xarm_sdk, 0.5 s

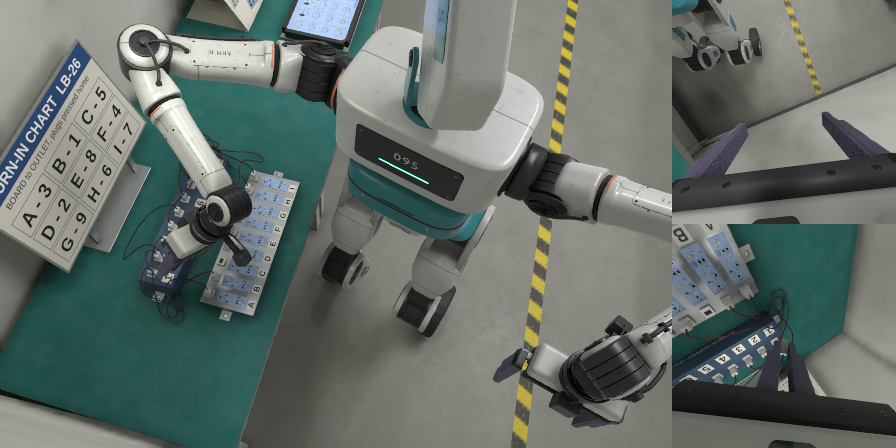R 473 -338 142, 41 -44 -80, 83 -17 52, 12. L 363 376 259, 0 0 -100, 0 100 0, 128. Base. Camera 646 137 1183, -37 -20 -91, -51 86 2
right.set_servo_cartesian([472.7, -338.3, 142.0, 146.7, 17.4, 67.4])
right.set_gripper_position(79)
left.set_servo_cartesian([362.5, 376.1, 259.2, 179.9, 0.0, -180.0])
left.set_gripper_position(850)
base.move(0.0, 0.0, 0.0)

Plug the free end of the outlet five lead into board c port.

right.set_servo_cartesian([389.1, -297.9, 114.1, 173.0, 42.6, 97.6])
right.set_gripper_position(0)
left.set_servo_cartesian([362.5, 376.1, 259.2, 180.0, 0.0, -180.0])
